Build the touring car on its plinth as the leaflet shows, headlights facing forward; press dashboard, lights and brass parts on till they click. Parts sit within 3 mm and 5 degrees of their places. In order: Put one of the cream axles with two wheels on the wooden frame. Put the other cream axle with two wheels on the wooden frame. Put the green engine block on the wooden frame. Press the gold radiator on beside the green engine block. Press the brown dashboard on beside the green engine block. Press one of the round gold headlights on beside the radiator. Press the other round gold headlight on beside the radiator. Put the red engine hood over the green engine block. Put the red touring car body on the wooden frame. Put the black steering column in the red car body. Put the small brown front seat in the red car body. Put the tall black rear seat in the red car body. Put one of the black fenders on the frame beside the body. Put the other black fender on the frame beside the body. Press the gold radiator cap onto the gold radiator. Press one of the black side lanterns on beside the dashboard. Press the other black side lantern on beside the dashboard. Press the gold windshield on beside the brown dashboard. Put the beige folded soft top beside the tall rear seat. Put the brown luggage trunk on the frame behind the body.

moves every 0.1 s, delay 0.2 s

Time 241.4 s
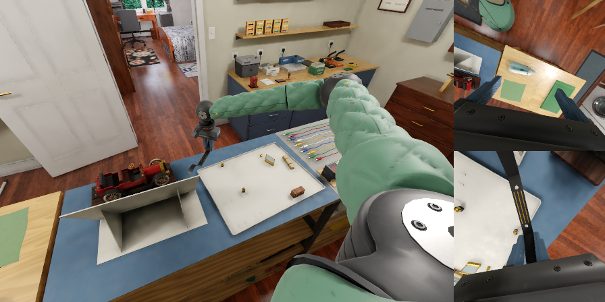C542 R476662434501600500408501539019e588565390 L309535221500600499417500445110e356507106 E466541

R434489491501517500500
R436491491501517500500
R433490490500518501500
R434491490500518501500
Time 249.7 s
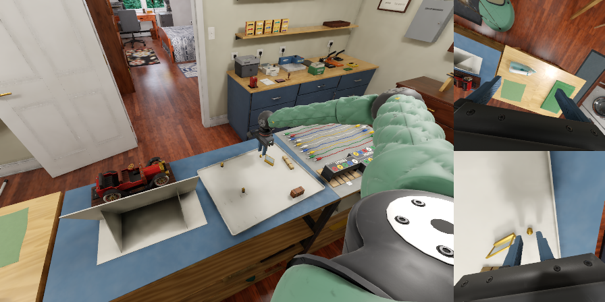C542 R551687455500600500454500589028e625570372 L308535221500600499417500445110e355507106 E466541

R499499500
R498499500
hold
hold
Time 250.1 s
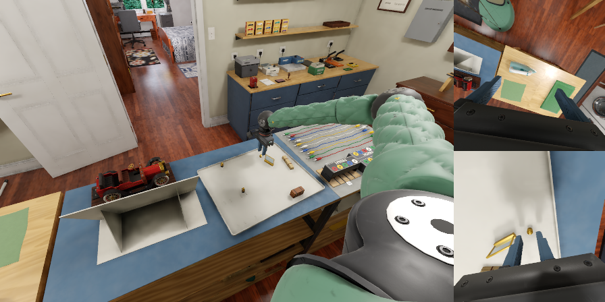C542 R551687456500600500454500589028e624570373 L308535222500600499417500445110e355507107 E466541

hold
R501508498
R501517499
R500517499
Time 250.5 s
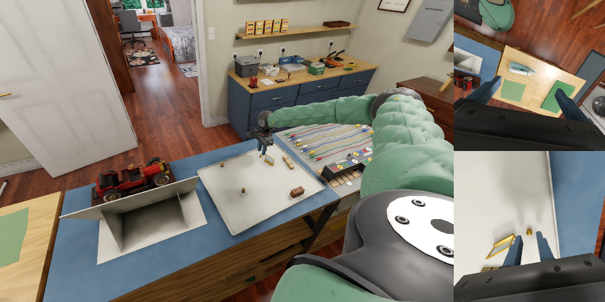C542 R551687456500600500454500589028e624570373 L308535222500600499417500445110e355507107 E466541

R500512499
R501505499
hold
hold
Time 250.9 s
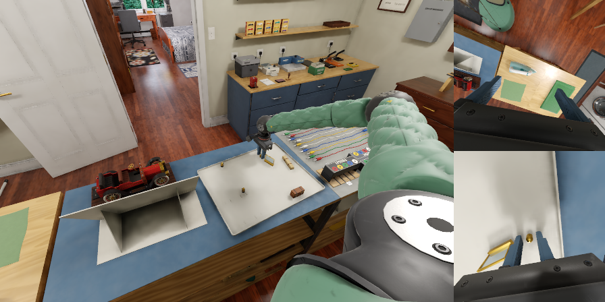C542 R551694455500600500454500589028e622573374 L308535222500600499417500445110e355507107 E466541

R501498499500500501472
hold
R500499500500500500500
hold
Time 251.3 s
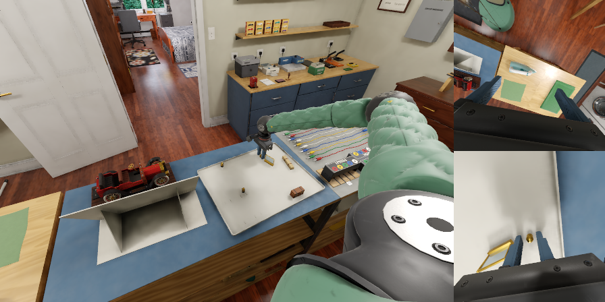C542 R551694456500600500454500589028e622573374 L308535221500600500417500445110e355507107 E466541

R500499499
hold
hold
hold
hold
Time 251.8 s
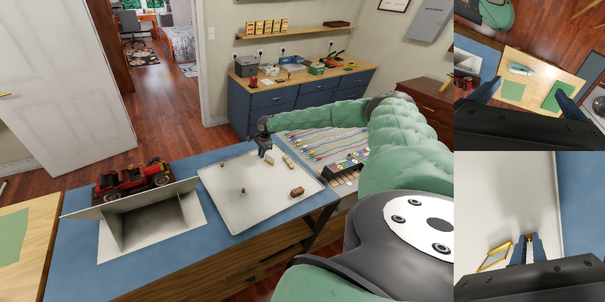C542 R551694456500600500454500589013e622573374 L308535222500600499417500445110e355507107 E466541

hold
R501499499
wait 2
R496489497e496495504
R487479494
R467473489
R449476483
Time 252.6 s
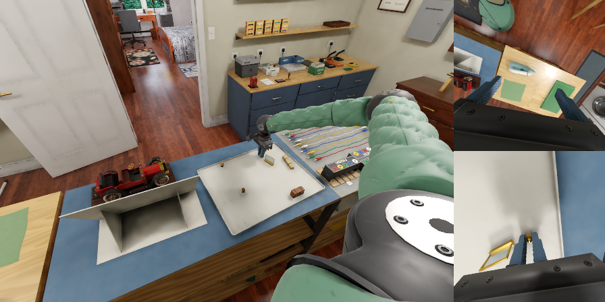C542 R549691455500600500454500589013e622571374 L308534222500600499417500445110e355506107 E466541

R436479480
R433483479
R432484479e462501520
R432484479500501500500e459500520
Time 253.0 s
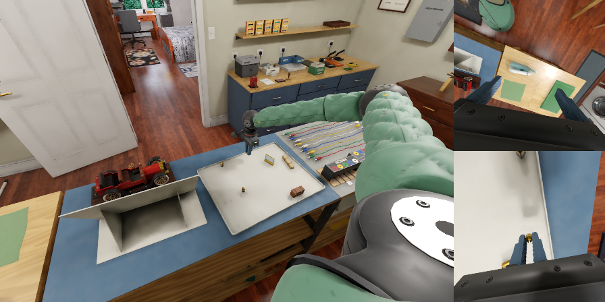C542 R528682449500600500454500589013e617569377 L308534222500600499417500445110e355507107 E466541

R433484479e459501518
R435485478e456503518
R433484478e451504518
R434485479e451503516
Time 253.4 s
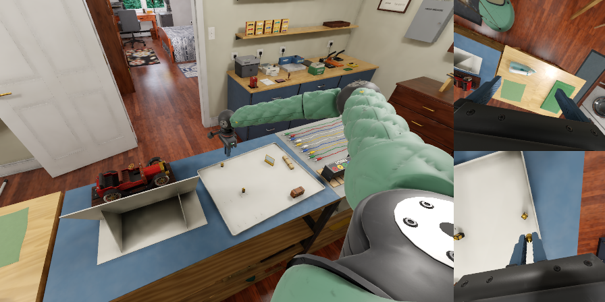C542 R499676440500600500455500589013e604570384 L309535221500600499417500445110e356507106 E466541

R434485479e447504515
R435486480500501501500e447502513
R434485480
R433484479
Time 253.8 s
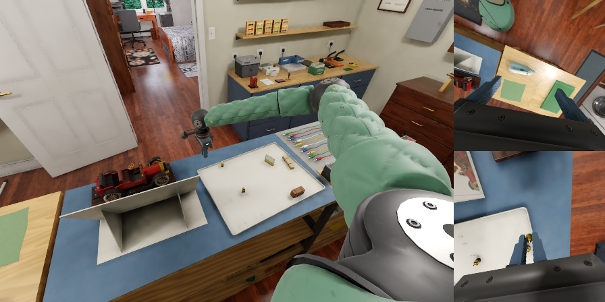C542 R471670431501600500455500589013e585570391 L309535221500600499417500445110e356507107 E466541

R434484478
R435485479
R443490482
R454496486e448503500
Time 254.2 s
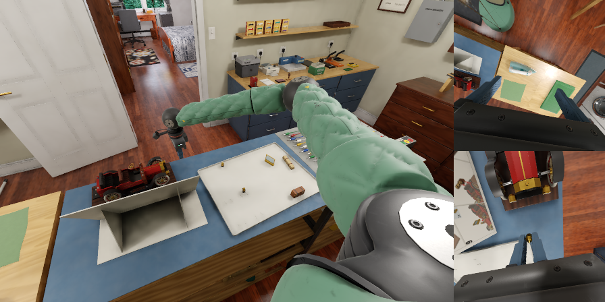C542 R442664423500600500456500590013e563570395 L309535221500600499417500445110e357507106 E466541

R468504489
R481508493
R493507497
R499501499
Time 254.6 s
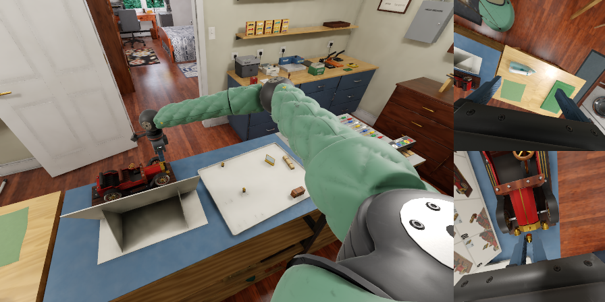C542 R425664417500600500456500590013e546571396 L310535221501600500417500445110e358507106 E466541

hold
hold
hold
hold
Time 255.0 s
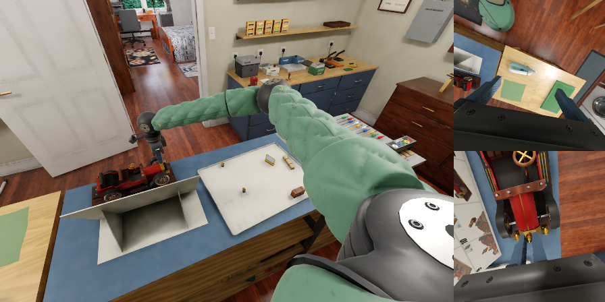C542 R423665417500600500456500590013e543572395 L310534221500600499417500445110e357506106 E466541

R501500500
R502501501
R502502501500501499500
R502503501
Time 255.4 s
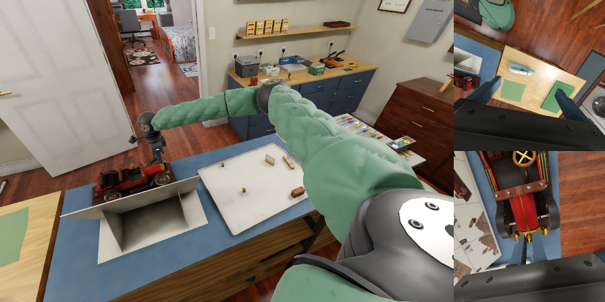C542 R423666417500600500456500590013e543572395 L309535221501600500417500445110e357507106 E466541

R502504500500500500500
R502504500
R502504500
R501504500
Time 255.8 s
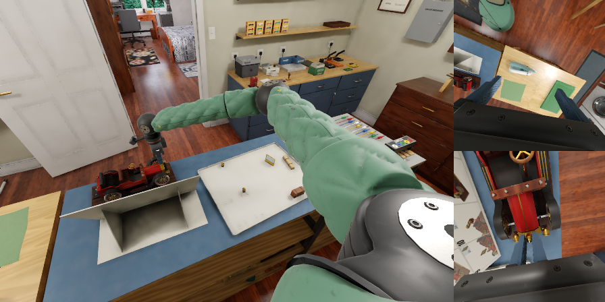C542 R423668417501600500456500590013e542573395 L309535221500600500417500445110e357507106 E466541

R501504500
R501505499
R502508499
R502510499
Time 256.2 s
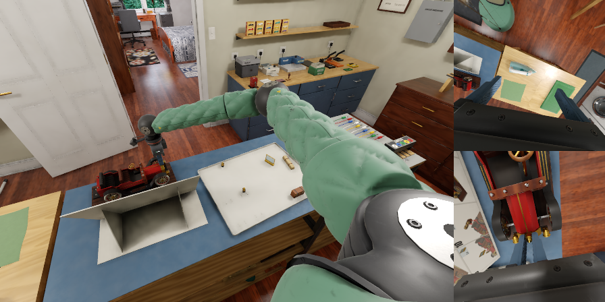C542 R423669418500600500456500590013e541574395 L309535221500600500417500445110e357507107 E466541

R502512499
hold
hold
R501506499
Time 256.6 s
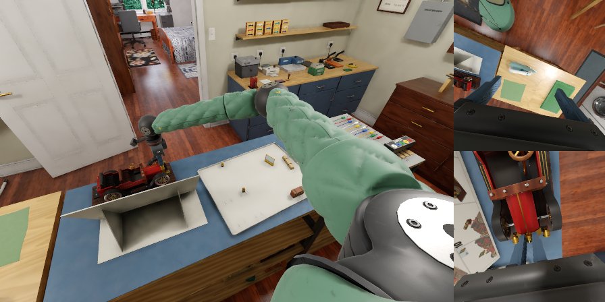C542 R422669419500600500456500590013e541575396 L309535222500600500417500445110e356507108 E466541

R501501499
R501499499
R501498499
R501497499
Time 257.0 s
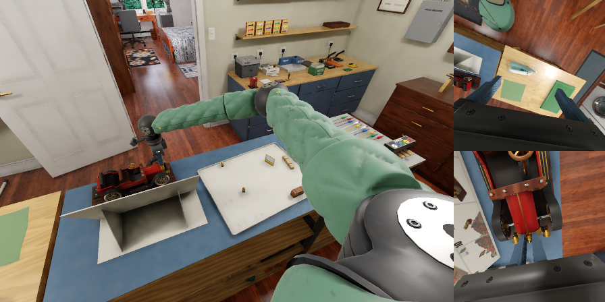C542 R423669418501600500456501590013e541574395 L309535222501600499417500445110e356507108 E466541

hold
hold
hold
R501498499500500500510
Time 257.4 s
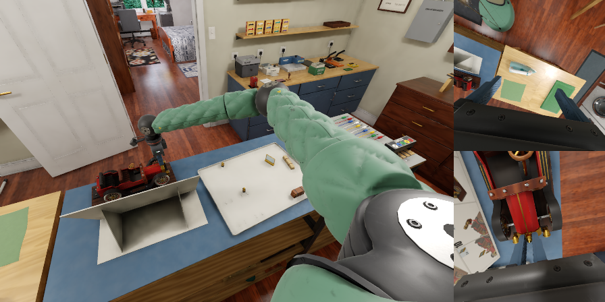C542 R423669417501600500456500590013e542574395 L309534221500600500417500445110e357507106 E466541

R501499499500500500506
hold
hold
hold
hold
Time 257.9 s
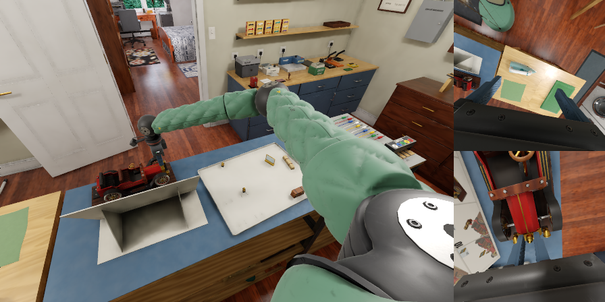C542 R423669417501600500456500590019e541574395 L309535221500600500417500445110e357507106 E466541

hold
hold
hold
R503498500
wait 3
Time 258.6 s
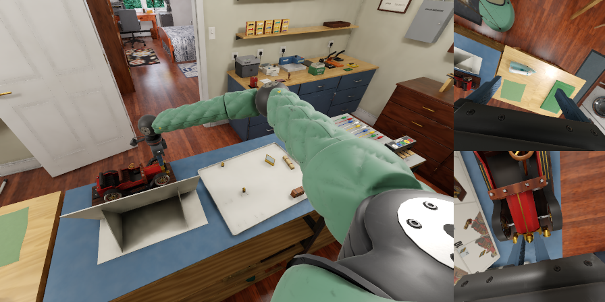C542 R423669417501600500456500590019e542574395 L309535221500600500417500445110e357507106 E466541

R501488500
R504477500
R515472497500501501500
R530479492500503500500
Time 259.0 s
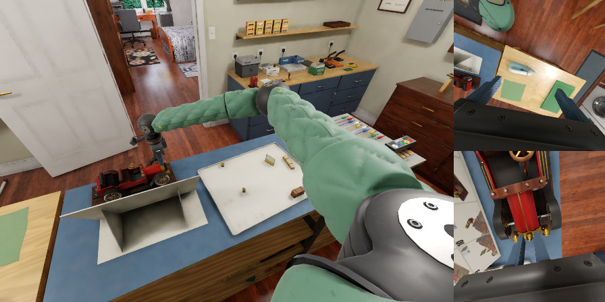C542 R423666417501600500456500590019e542573395 L309535221500600499417500445110e357507106 E466541

R546490489500504500500
R558502487499505500508
R566511486499505500500e552501496
R565513485500505500500e550500494
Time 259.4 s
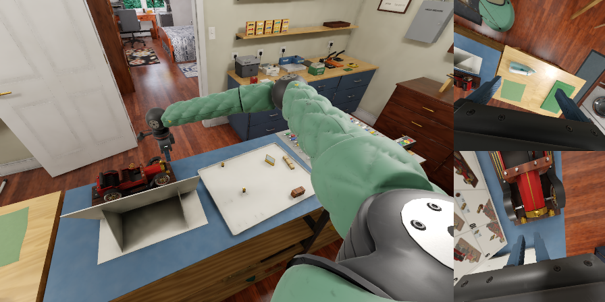C542 R437660414500600500460500592019e555569396 L310535221500600500417500445110e358506106 E466541

R566514485500506500500 Le493500507
R567515484499506500500
R567513484499506500500
R568515483500506500500
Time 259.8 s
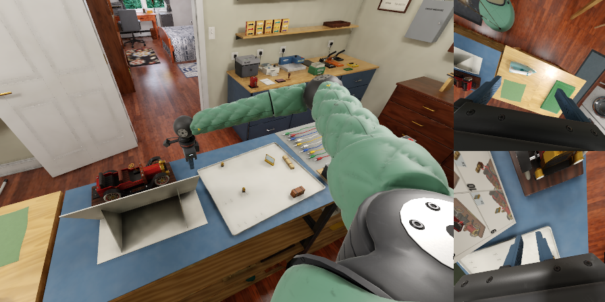C542 R464666408500600500468500595027e579568393 L309535221500600500417500445110e356507106 E466541

R567514485500506500500
R566514485499506500500
R565514485499506500500
R563514486500505499500e544496476
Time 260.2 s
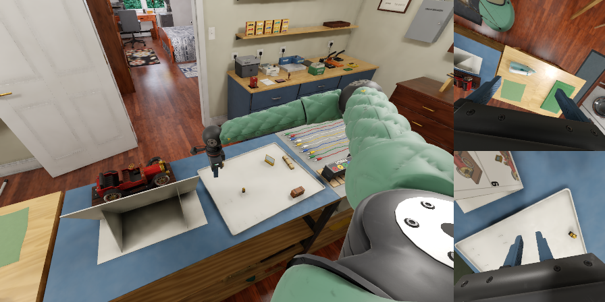C542 R492672401500600500476500597027e604569384 L309535221500600500417500445110e356506107 E466541

R554516488500504499500e536496479
R544517490500504500500e526498483
R529517493
R518514496500502500500
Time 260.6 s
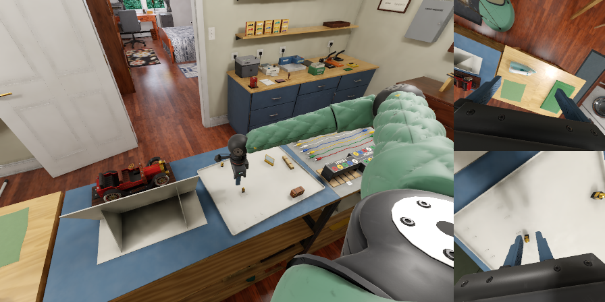C542 R515679396500600500483500599027e624567373 L308535222500600500417500445110e355506107 E466541

R509509497
hold
hold
hold
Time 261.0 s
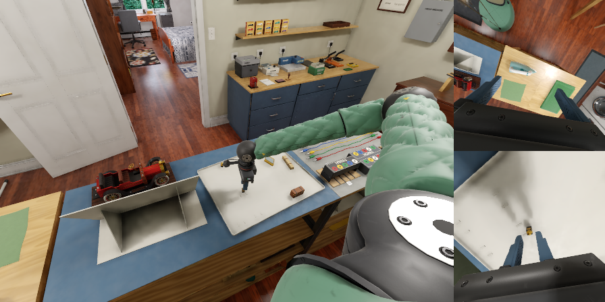C542 R522684394500600500486500599027e630568370 L308535222500600499417500445110e355507107 E466541

hold
hold
R500499500
hold
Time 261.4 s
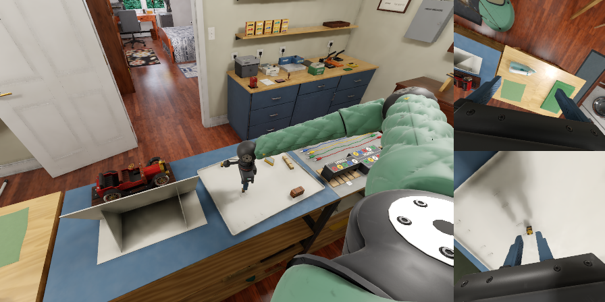C542 R522684394500600500485500599027e630568369 L308535222500600500417500445110e355507107 E466541

R500499500
hold
hold
hold
R501505499
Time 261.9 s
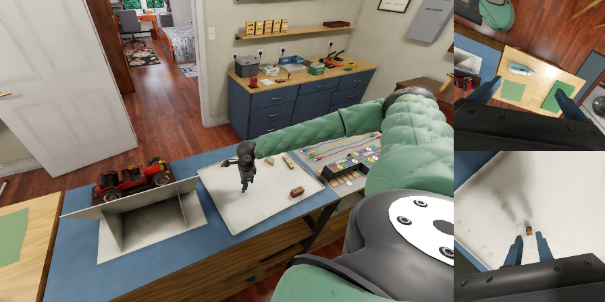C542 R522684394500600500485500599027e630568370 L308535222500600499417500445110e355507107 E466541

R500511500500501500500
R500516500
R500516500
R501513499
R501507499
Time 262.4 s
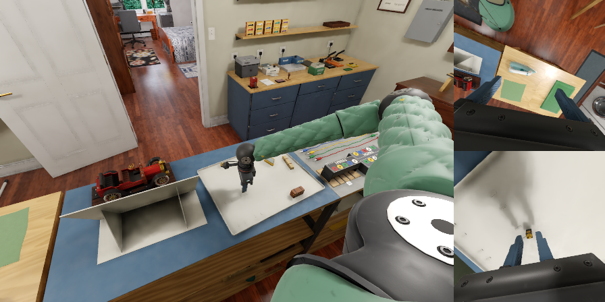C542 R521688395500600500486500599027e628570371 L308535222500600500417500445110e355507107 E466541

hold
hold
R501499500500500500473
hold
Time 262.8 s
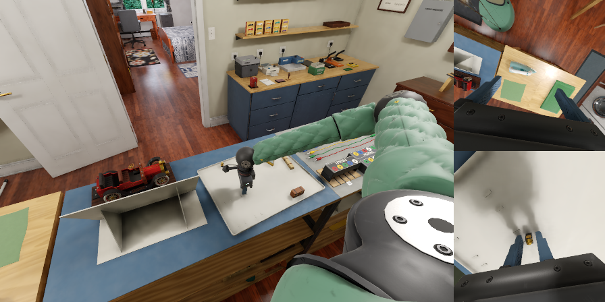C542 R522693394500600500486500599027e627571371 L308535222500600499417500445110e356506107 E466541

hold
hold
hold
hold
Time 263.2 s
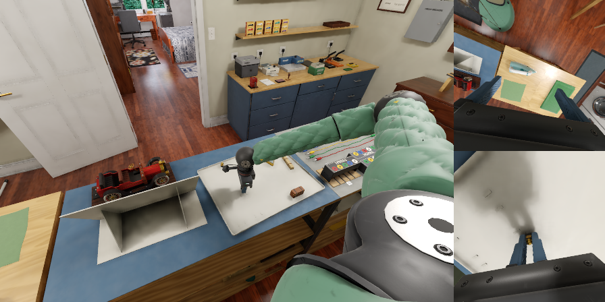C542 R521693394500600500486500599012e626571371 L308535222500600500417500445110e355507107 E466541

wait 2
R496489501
R487479503
R468473509500498500500
R451475514500496500500e460500525
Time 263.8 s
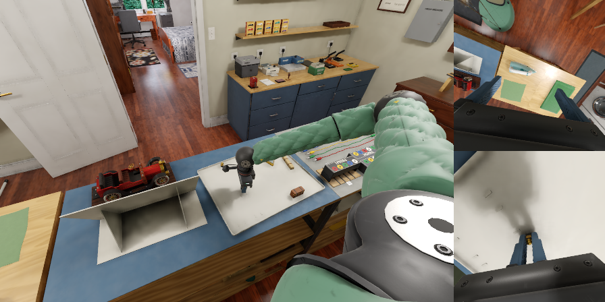C542 R521691395500600500486500599012e626571371 L308535222500600500417500445110e355507107 E466541

R437477517500494500500e446501531
R433480517500494500500e442502530
R432481515501494500500
R433481512501495500500
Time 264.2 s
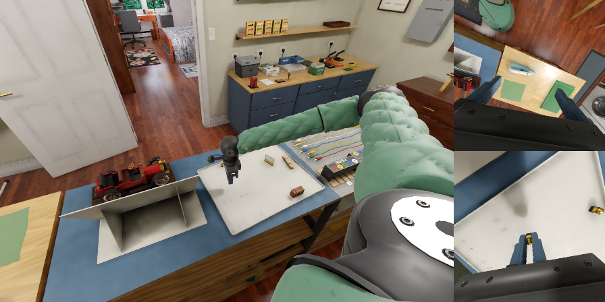C542 R502681400500600499481501598012e613570380 L308534222500600499417500445110e355507108 E466541

R432481508500494501500
R433481505500494501500e437502518
R433482501501495501500e433499516
R431481498501495500500
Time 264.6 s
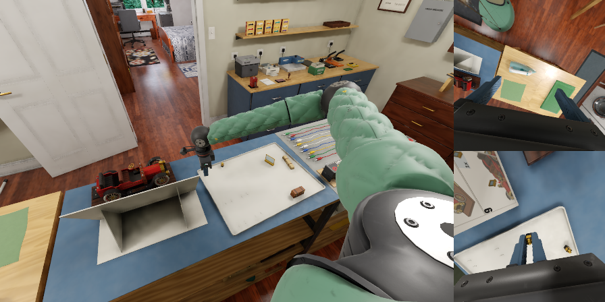C542 R474674405501600500473501596012e590571389 L309535221501600499417500445110e357506106 E466541

R433482495500494500500
R431481492500494501500
R433484489500494501500
R435486487500495500500e431500499
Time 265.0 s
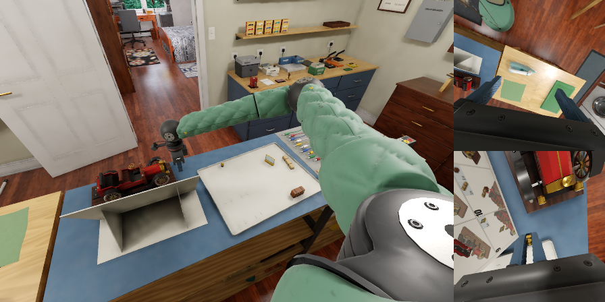C542 R444666405501600500465500594012e564571395 L309535221500600499417500445110e357506107 E466541

R443491487500495500500
R453496489501496501500
R467504492501497501500
R481508494
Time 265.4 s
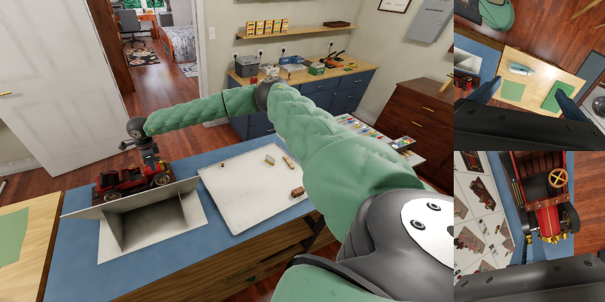C542 R417661401501600499458501591012e539570395 L309535221500600499417500445110e358506106 E466541

R493506497
hold
R502499500
hold
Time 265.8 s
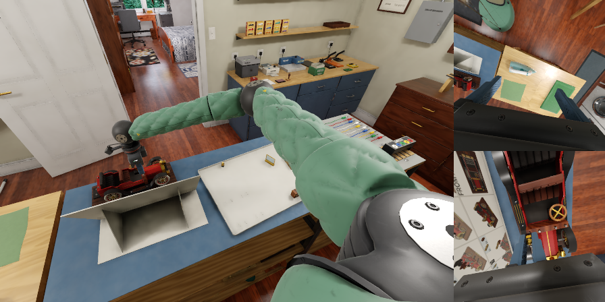C542 R407664398501600500456500590012e529573394 L310535222500600500417500445110e358506107 E466541

hold
hold
R501500500
hold
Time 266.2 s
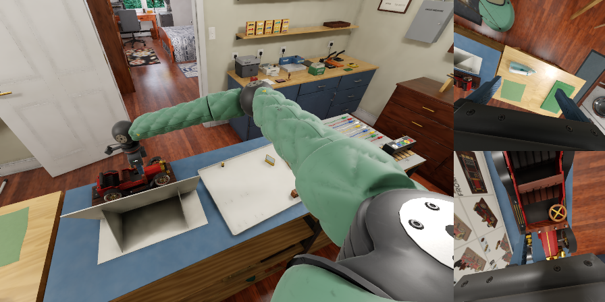C542 R407664398500600500456500590012e529573394 L310535221500600500417500445110e357506106 E466541

R502501500499500500500
R502503500
R502505500
R502505499
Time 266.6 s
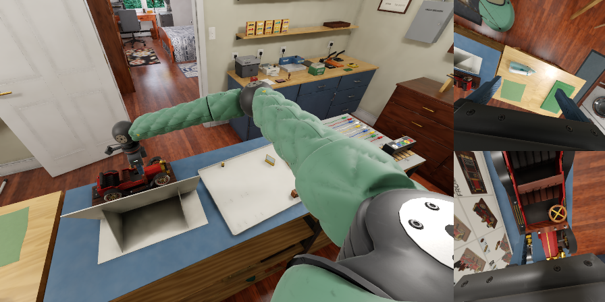C542 R407665399501600500456500590012e529573394 L310535222500600500417500445110e358506106 E466541

R501504499
R501504500
R501504500
R502505500
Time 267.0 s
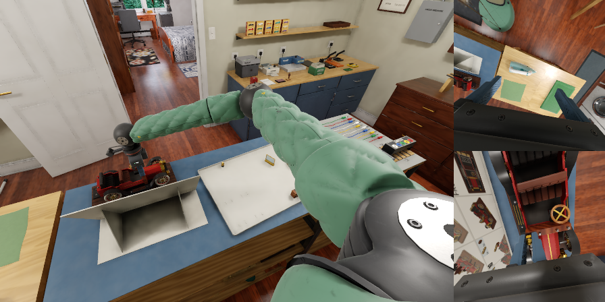C542 R407667398501600499456501590012e528575393 L310535221500600500417500445110e358506106 E466541

R502508500
R502510500
R501511500
hold
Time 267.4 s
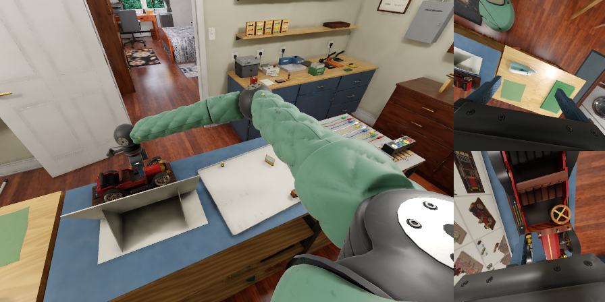C542 R407668399500600500456500590012e528575394 L309535222500600500417500445110e357506107 E466541

hold
R501506500
R501501500
R501499500
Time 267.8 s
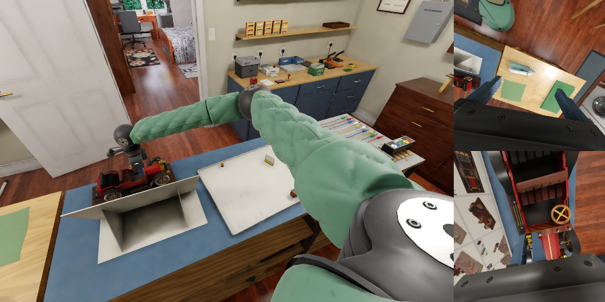C542 R406668400500600500456500590012e527576394 L309535222500600500417500445110e356506109 E466541

R501497500
hold
hold
hold
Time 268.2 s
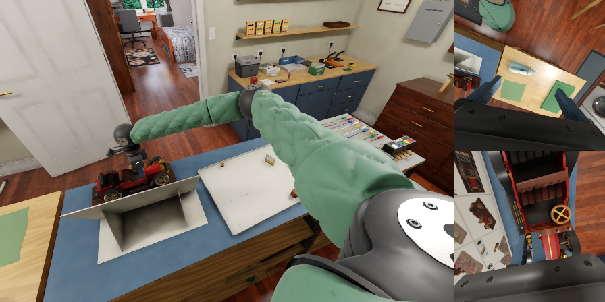C542 R407668399501600499456501590012e528575393 L309535222501600499417500445110e357506107 E466541

hold
R501498500500500501510
R501499500500500501507
hold
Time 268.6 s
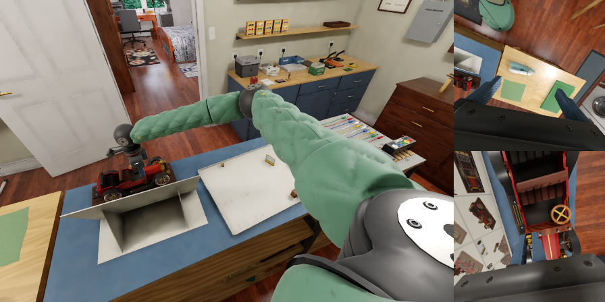C542 R407668399501600500456501590012e528575393 L310535221500600500417500445110e357506107 E466541

hold
hold
hold
hold
hold
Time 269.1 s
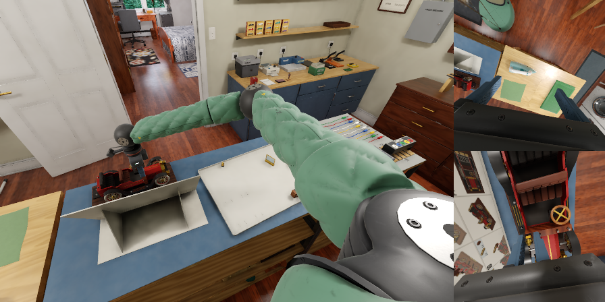C542 R407668399500600500456500590019e529575393 L310535221500600500417500445110e358506106 E466541

hold
R502498499
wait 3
R502487500
R503476500
R511471504500502500500
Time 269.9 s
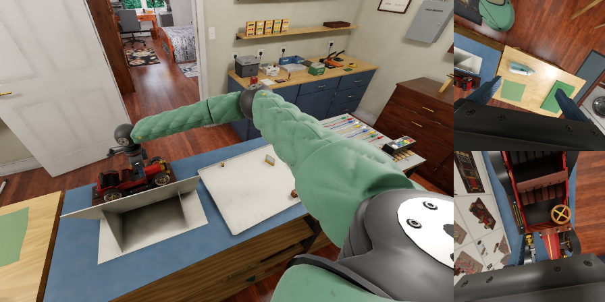C542 R407668398500600499456500590019e529575393 L310535221500600500417500445110e358506106 E466541

R523477508500506500500
R538488516500511500500
R551501521500514500504e536497504
R559511525500516500500
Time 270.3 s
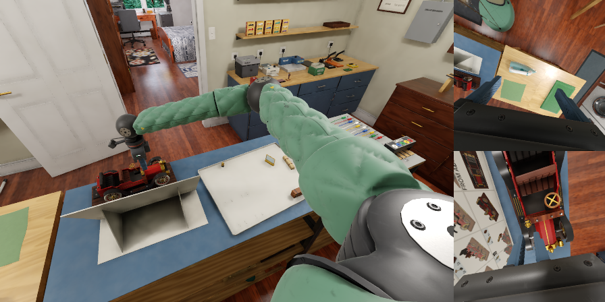C542 R413658401500600500461500592019e535570395 L310535221501600500417500445110e358506107 E466541

R562514526500517500500
R563517526500517500500
R561516525500517500500
R561516525500518500500
